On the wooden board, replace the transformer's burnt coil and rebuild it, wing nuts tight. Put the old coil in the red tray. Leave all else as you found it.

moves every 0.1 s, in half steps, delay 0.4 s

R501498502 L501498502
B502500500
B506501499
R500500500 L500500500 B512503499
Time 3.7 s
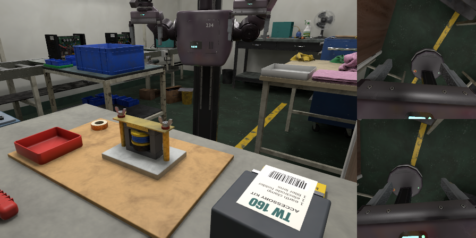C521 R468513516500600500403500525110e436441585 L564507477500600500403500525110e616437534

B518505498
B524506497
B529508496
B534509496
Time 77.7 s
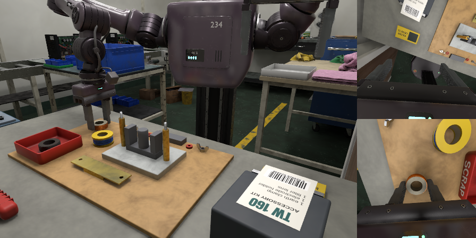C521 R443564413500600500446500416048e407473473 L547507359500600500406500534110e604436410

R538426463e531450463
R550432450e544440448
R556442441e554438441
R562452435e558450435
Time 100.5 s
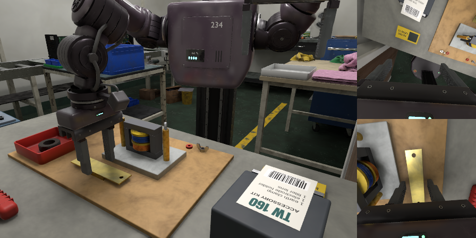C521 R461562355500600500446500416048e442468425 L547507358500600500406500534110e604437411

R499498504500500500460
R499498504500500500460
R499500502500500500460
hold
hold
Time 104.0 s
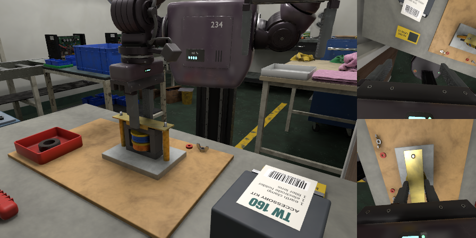C521 R482545369500600500446500416034e444455432 L547507358500600500406500534110e604436411

hold
hold
hold
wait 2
R499498502
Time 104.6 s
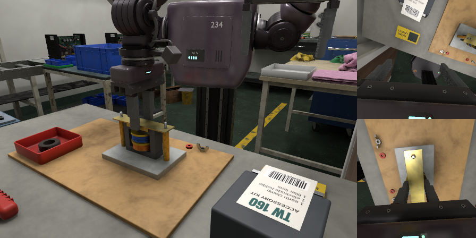C521 R482545369500600500446500416034e444456432 L547507358500600500406500534110e604436411

R499484504
R500470508
R499468527
R496476549
R496496572e462492537
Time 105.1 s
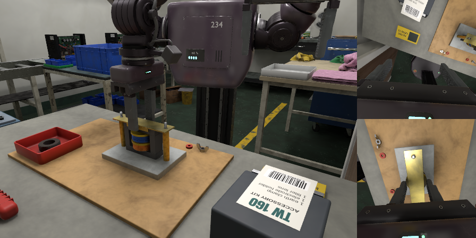C521 R482545370500600500446500416045e444455432 L547507358500600500406500534110e604436411

R496514588e453500541
R498534589e451512532
R499552577e458522517
R498568558e468530501
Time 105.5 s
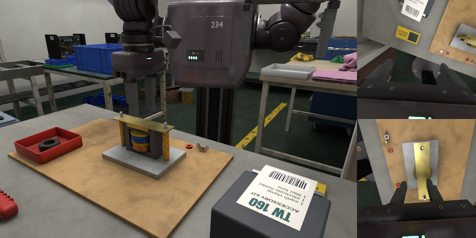C521 R482539377500600500446500416045e441453437 L547507358500600500406500534110e604436411

R499574539e480532488
R500564523e490528483
R501546511e497522482
R501524504e499512489
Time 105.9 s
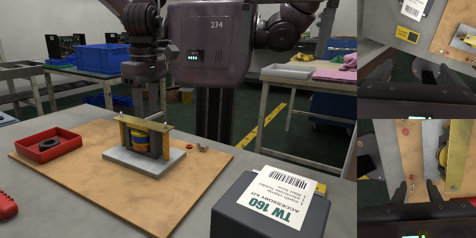C521 R482548395500600500446500416045e431455444 L547507359500600500406500534110e604436411

hold
R499498502
hold
hold
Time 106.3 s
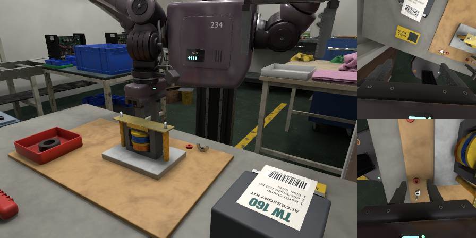C521 R482561399500600500446500416045e428461441 L547507358500600500406500534110e604437411

hold
hold
R500498500
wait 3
R499510502500500500488
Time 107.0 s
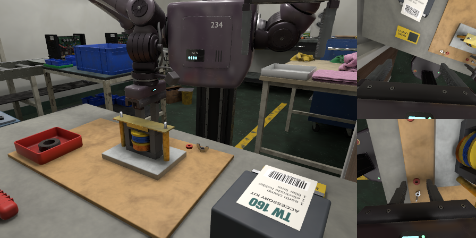C521 R481561399500600500446500416045e428461441 L547507358500600500406500534110e604437411

R499520502
R499516502
hold
hold
hold
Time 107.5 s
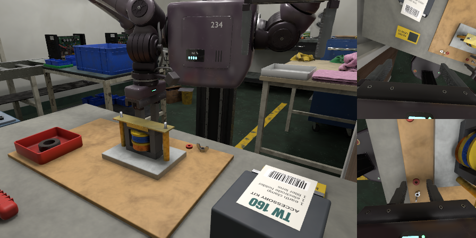C521 R481561398500600500446500416045e429461441 L547507358500600500406500534110e604437411

R501498502
hold
hold
R499500502500500500468
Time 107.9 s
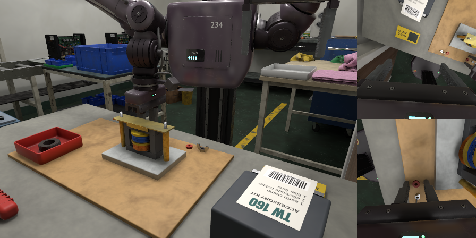C521 R481564398500600500446500416033e428462440 L547507358500600500406500534110e604437411

hold
hold
hold
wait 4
R499494502
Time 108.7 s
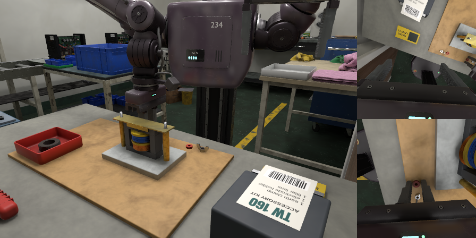C521 R481564398500600501446500416016e428462440 L547507358500600500406500534110e604437411

R499470498
R496442493
R487424480e506466524
R477416464e510464524
R471420450e515470515
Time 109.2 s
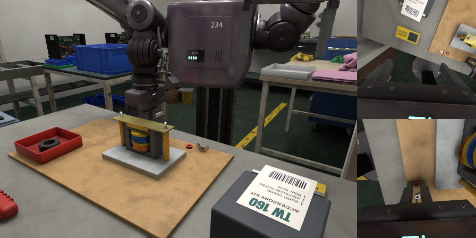C521 R481563398500600501446500416016e428462440 L547507358500600500406500534110e604437411

R466430443e522476502
R464448442e525482493
R469464448e522488488
R477486464e516498486
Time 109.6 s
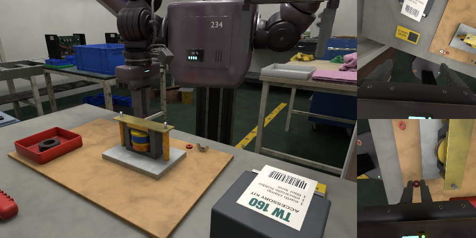C521 R478546392500600500446500416016e429456445 L547507359500600500406500534110e604436411

R487504480e508504488
R494510492
R498506499
hold
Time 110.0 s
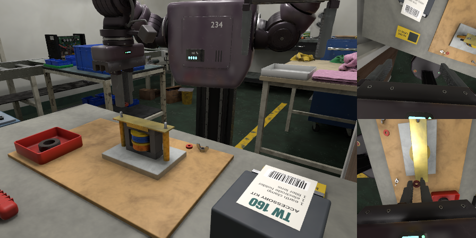C521 R470536379500600501446501416016e434451445 L547507358500600500406500534110e604436411

R501502502
hold
R499500502
hold
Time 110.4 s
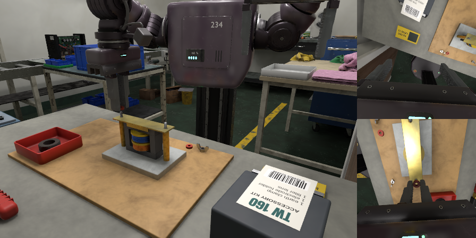C521 R469538378500600501446500416016e435452443 L547507358500600500406500534110e604436411

hold
hold
hold
R501498504
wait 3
R499502502
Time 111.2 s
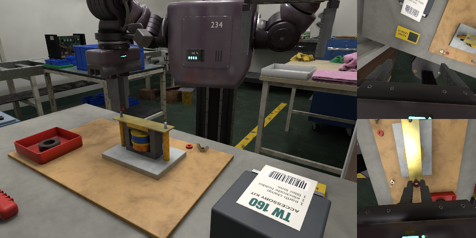C521 R469538378500600501446500416016e435452443 L547507358500600500406500534110e604436411

R499504504
R499508504
R499510502
R501514502
R501518502
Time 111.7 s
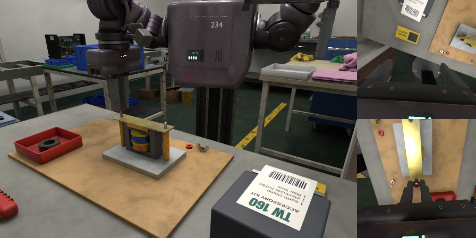C521 R469538378500600500446500416016e435452443 L547507358500600500406500534110e604436411

R499510502
hold
hold
R499498502498500499516
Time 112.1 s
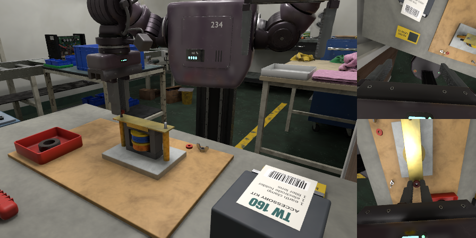C521 R469541378500600500446500416016e434453442 L547507358500600500406500534110e604436411

hold
R501500504500500500500
hold
hold
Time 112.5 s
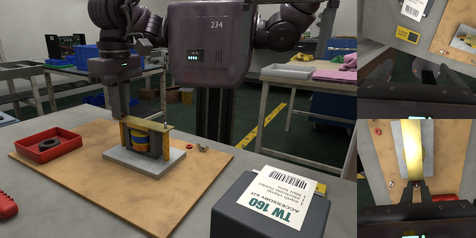C521 R469542378500600501446500416016e434454442 L547507358500600500406500534110e604436411

R499498502
R499496502
R499482502
R504470501
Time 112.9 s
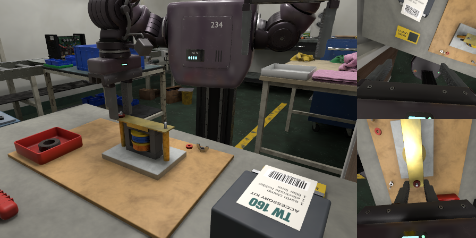C521 R469543378500600500446500416032e433454442 L547507358500600500406500534110e604436411

R518474503
R534484505
R560500509
R581514508e534502468
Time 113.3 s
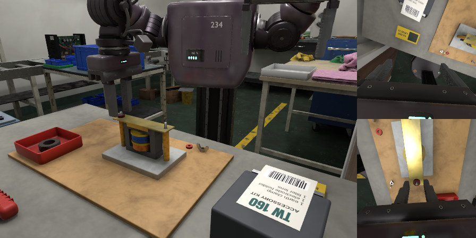C521 R469540378500600500446500416032e434454443 L547507358500600500406500534110e604436411

R589526509e540506461
R588534511e541514458
R585542510e542520456
R578550510
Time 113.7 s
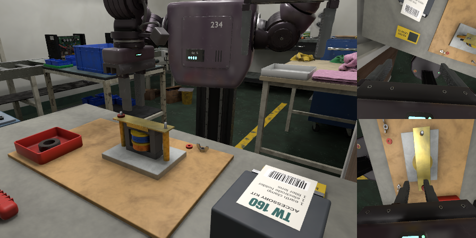C521 R479538379500600500446500416032e437452441 L547507359500600500406500534110e604436411

R566558508
R552562507
R532554505
R513540504
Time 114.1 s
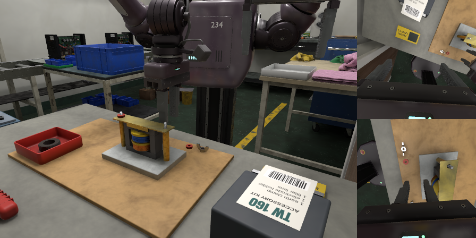C521 R498547380499600500446500416032e446455432 L547507358500600500406500534110e604436411

R503522503
hold
hold
hold
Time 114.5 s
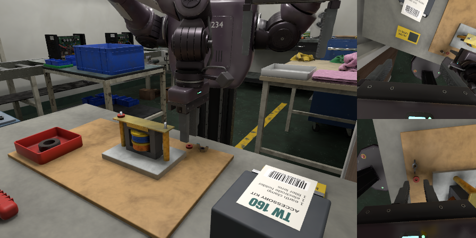C521 R508558381499600500446500416032e453462424 L547507358500600500406500534110e604436411

hold
hold
R498498501
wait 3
R497510503
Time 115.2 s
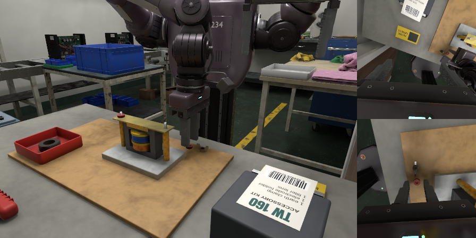C521 R509561381500600500446500416032e453463423 L547507358500600500406500534110e604436411

R497520503
R497516503
hold
R499498502
hold
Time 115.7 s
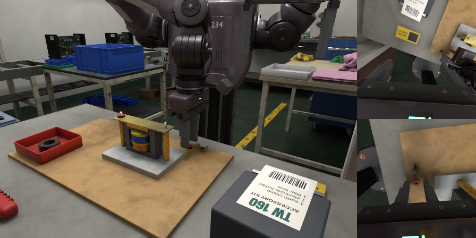C521 R508563381500600500446500416032e453464422 L547507358500600500406500534110e604436411

R499498502500500500468
hold
hold
hold
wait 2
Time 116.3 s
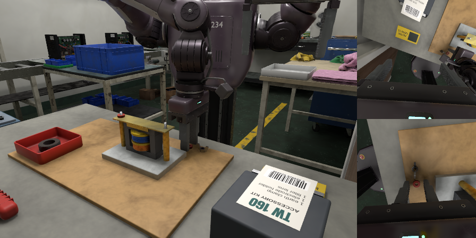C521 R508564381500600500446500416032e453465422 L547507358500600500406500534110e604436411

R498494501
R496470499e502482509
R493444494e501468517
R485424481e502464521
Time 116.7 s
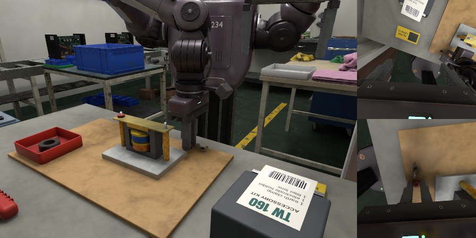C521 R508564381500600500446500416016e453465422 L547507358500600500406500534110e604436411

R476416466e506466523
R468420453e514470516
R461430445e522476510
R462448443e526484503
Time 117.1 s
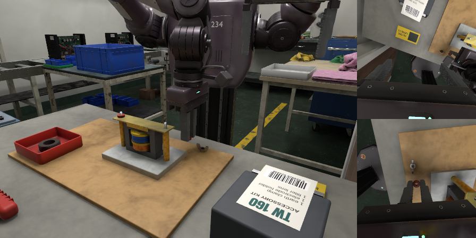C521 R507556380500600500446500416016e453461424 L547507358500600500406500534110e604436410

R466464451
R474486466
R483504481
R491510493
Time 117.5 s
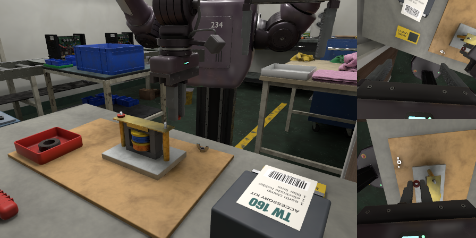C521 R500539368500600500446500416016e455454428 L547507358500600500406500534110e604437411

R498506499
R501504502
hold
R499500504
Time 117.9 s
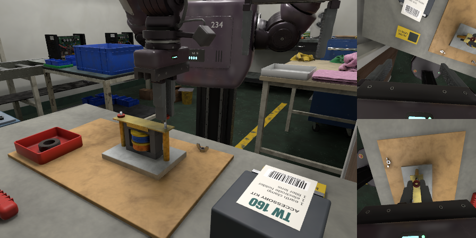C521 R495537361500600501446500416016e459454427 L547507358500600500406500534110e604436411

hold
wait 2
R499504504
R499508504
R499510502
